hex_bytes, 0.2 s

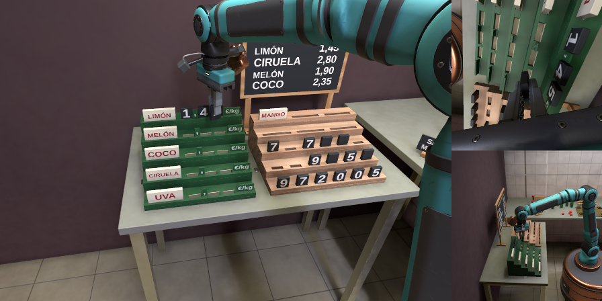R -24 365 735, 0 100 0, -61 0 80, 10. Camera 526, 1 57 82, 100 -2 0

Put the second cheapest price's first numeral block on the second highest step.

9CC8DF8628057F0B02FFF
